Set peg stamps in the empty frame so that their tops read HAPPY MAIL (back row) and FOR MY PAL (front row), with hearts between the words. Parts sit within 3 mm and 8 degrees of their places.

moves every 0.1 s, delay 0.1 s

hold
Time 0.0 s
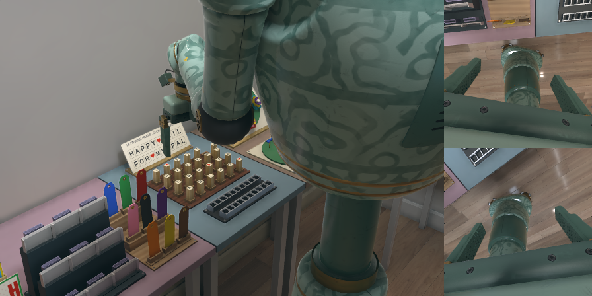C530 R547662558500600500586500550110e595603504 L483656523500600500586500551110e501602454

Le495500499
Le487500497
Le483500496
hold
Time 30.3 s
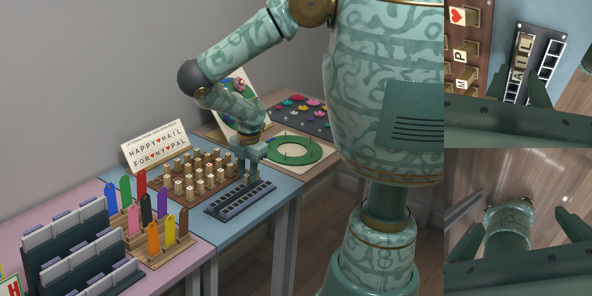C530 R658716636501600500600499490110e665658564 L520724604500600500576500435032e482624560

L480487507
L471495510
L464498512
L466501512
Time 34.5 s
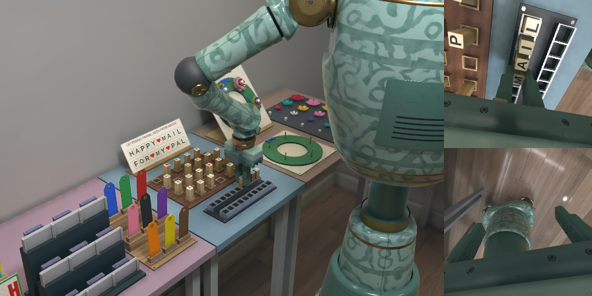C530 R658716636501600500600499490110e665658564 L516729600500600500576500434015e483625558

hold
hold
L500500500500500500517
hold
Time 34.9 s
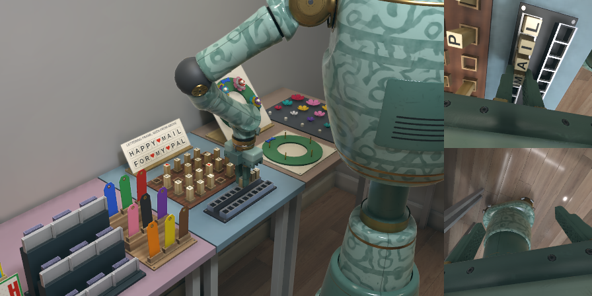C530 R658716636501600500600499490110e665658564 L516729600500600500576500434029e483625558

hold
hold
L500496500
L500490500
L499483500500498501500
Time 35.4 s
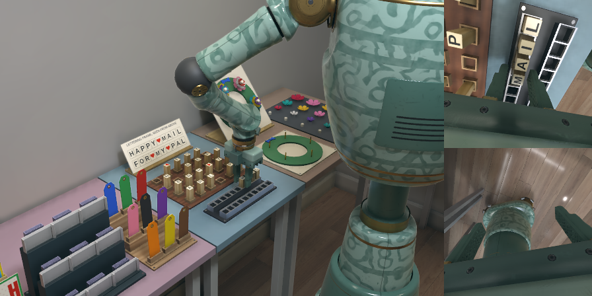C530 R658716636501600500600499490110e665658564 L516727600500600500576500434032e482624558

L498477501500494500500
L494480505500485500500
L489489509500473500500
L482496513500463500500
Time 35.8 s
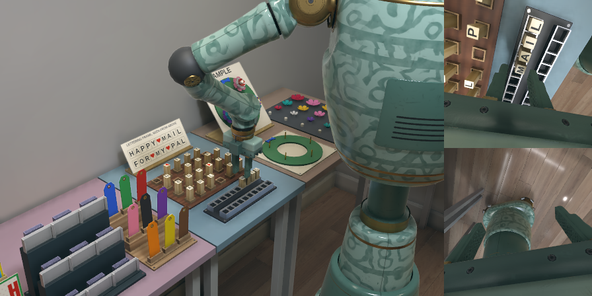C530 R658716636500600500600500490110e665658564 L515720601500600500585500448032e479618558

L476498518500459500500
L471499521500457500500
L469500523500457500500
L470500523500457500500
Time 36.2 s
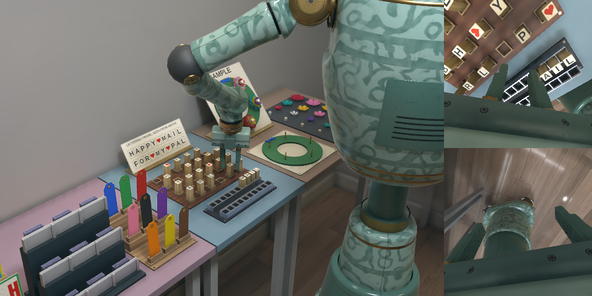C530 R658716636500600500600499490110e665658564 L504719609500600500600500507032e479619559

L473499521500457500500
L478501517501460500500
L484505511501466501500
L490511507500475501500
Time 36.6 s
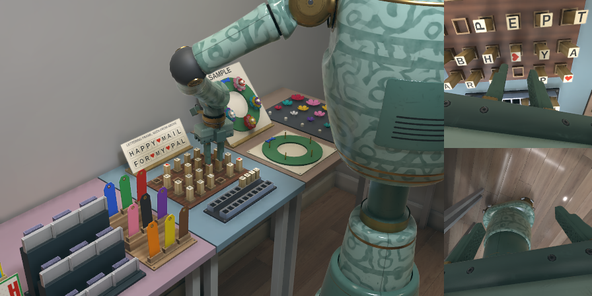C530 R658716636501600500600499490110e665658564 L493720618500600500578500563032e481622561

L495518503500487500500
L499520501
L501516500
L500509500
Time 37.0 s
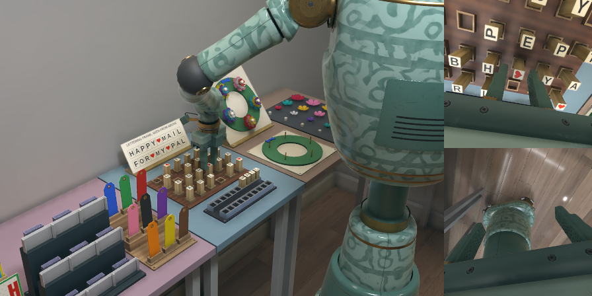C530 R658716636501600500600499490110e665658564 L491727619500600500565500576032e486628562

hold
hold
hold
hold
L500500500500500500468
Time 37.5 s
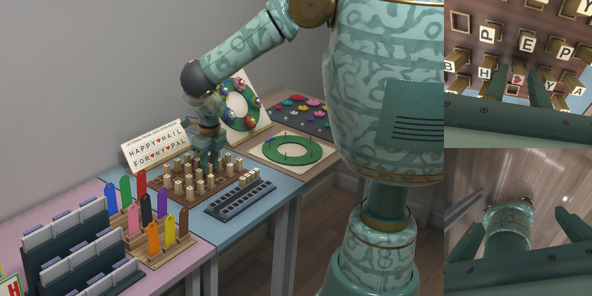C530 R658716636501600500600499490110e665658564 L491728619500600500566500575032e486629562

hold
hold
hold
L501498500
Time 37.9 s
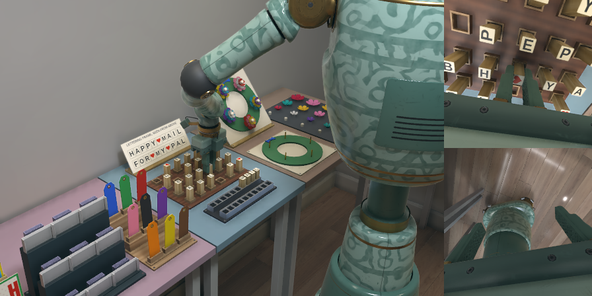C530 R658716636501600500600499490110e665658564 L491729619500600500566500575015e486629562

L500493500
L500487500e494493496
L500477499500502500500e489485495
L502469497500505500500
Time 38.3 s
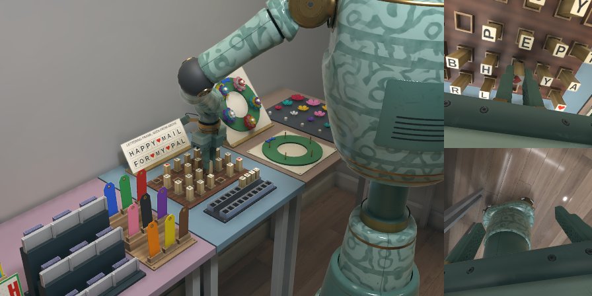C530 R658716636501600500600499490110e665658564 L491723619500600500567500575015e483626561

L505470494500515500500
L509477489499526500500
L514487484499534500500
L519495480499539500500
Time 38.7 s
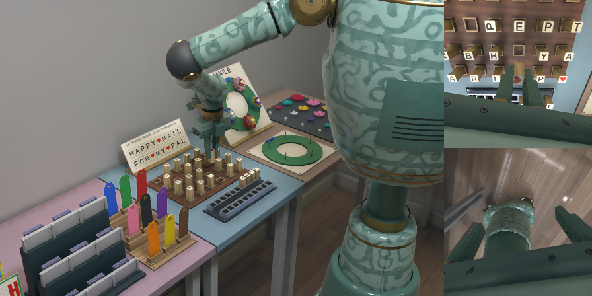C530 R658716636501600500600499490110e665658564 L495713615500600500588500548015e477614560

L523500476500540500500
L525500473500540500500
L525500473499540499500
L523500475499540500500
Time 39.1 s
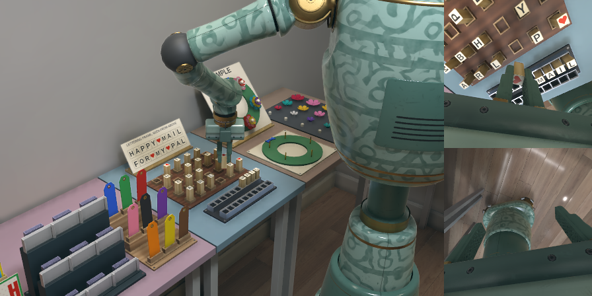C530 R658716636501600500600499490110e665658564 L505713604500600500599500489015e475610559

L520501479500540500500
L516502483500537499500
L511504488499528499500
L507506493500518500500
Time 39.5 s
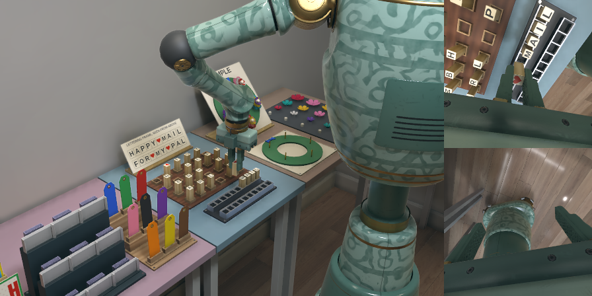C530 R658716636501600500600499490110e665658564 L512714597500600500580499441015e475610558

L503504498500509500500
L501502499
hold
hold
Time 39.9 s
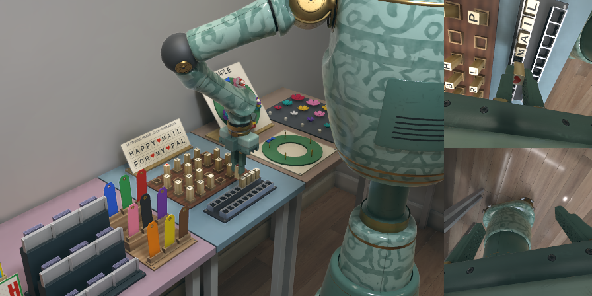C530 R658716636501600500600499490110e665658564 L513715596500600499575499434015e476611558

L500505500
L500511500
L500518500
L500521500
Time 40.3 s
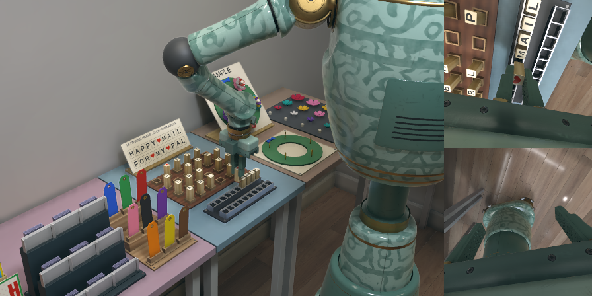C530 R658716636501600500600499490110e665658564 L513720596501600499575499434015e478615557

L500521499e511521492
L500517500e509517493
L500512500e506511497
L501507500
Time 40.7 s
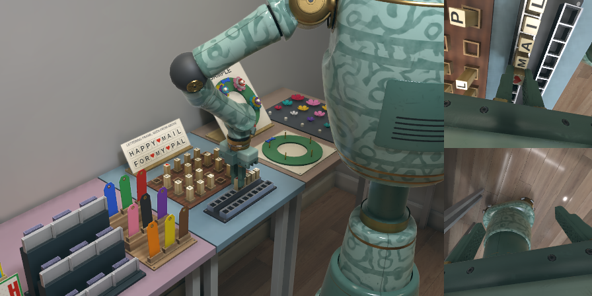C530 R658716636500600500600500490110e665658564 L513728596500600500575499434015e481622555

L501503500
hold
hold
L500500500500500500517
hold
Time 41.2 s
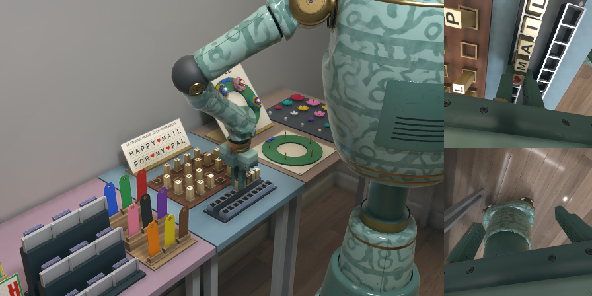C530 R658716636500600500600499490110e665658564 L513728596500600499575499434015e482623555

hold
hold
L500498499
L500494499
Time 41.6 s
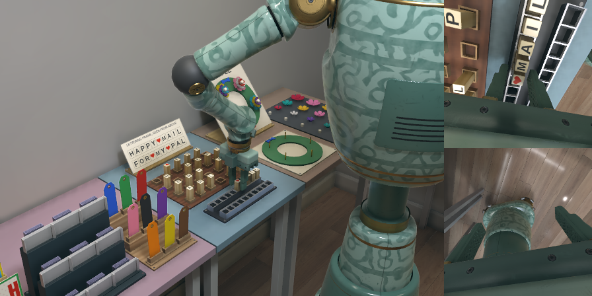C530 R658716636501600500600499490110e665658564 L513728596500600499575499434032e482623555

L500488500
L498481503
L496477506
L490483514
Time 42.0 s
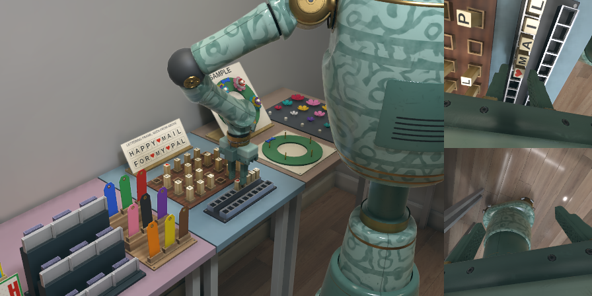C530 R658716636501600500600499490110e665658564 L512721597500600500575500434032e478617556

L484492523
L478498533
L473499539
L471499543
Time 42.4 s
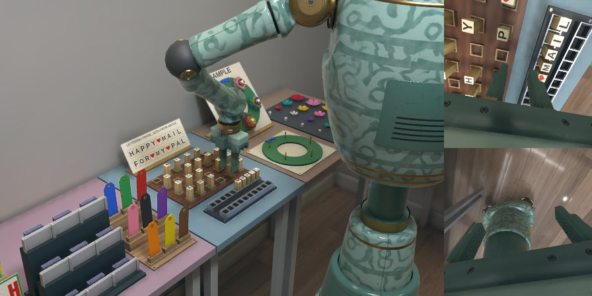C530 R658716636501600500600499490110e665658564 L503719610500600499575499434032e478617562

L470499544
L470499544501500501500
L470499544
L471499542
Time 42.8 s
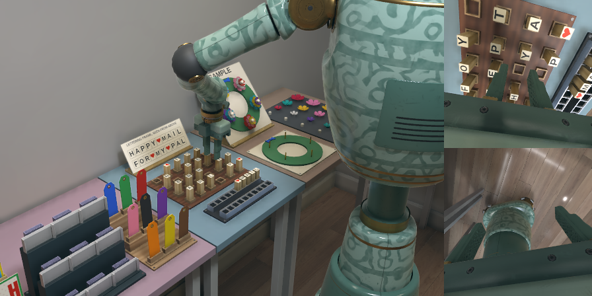C530 R658716636501600500600499490110e665658564 L490719629500600500575500434032e482623571

L474500538
L480504529
L486508520
L492515511
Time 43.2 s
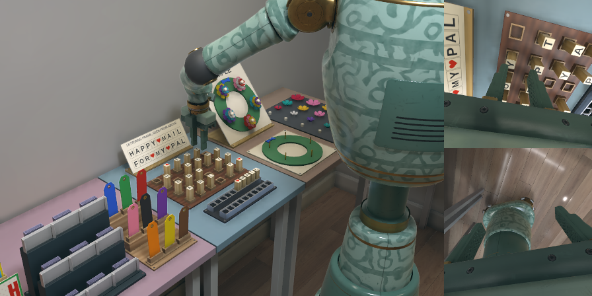C530 R658716636501600500600499490110e665658564 L481721642501600500575499434032e490628581

L497520504
L500518500
L500512499
L500506499
